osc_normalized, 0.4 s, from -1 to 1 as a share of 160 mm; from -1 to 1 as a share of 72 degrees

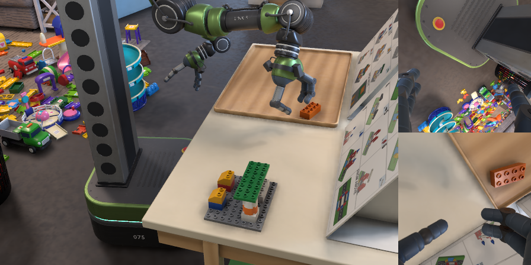R 580 -445 833, 27 -3 -96, 67 73 16, 44, tips 0 -31 129, 12 30 131, -12 30 130. L 142 211 557, -50 -10 -86, -74 -47 48, 126, tips 0 75 145, 12 -74 147, -12 -74 147. Base. Camera 505 -1519 1478, -14 82 -56, 99 13 -6

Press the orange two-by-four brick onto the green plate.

[-0.006, 0.164, -0.065, -0.001, 0.119, 0.288, 0.30, 0.000, 0.000, 0.000, 0.000, 0.000, 0.000, 0.000, 0.000, 0.000, 0.000, 0.000, 0.000, 0.000, 0.000, 0.000, -1.00, 0.000, 0.000, 0.000, 0.000, 0.000, 0.000, 0.000, 0.000, 0.000, 0.000, 0.000, 0.000]
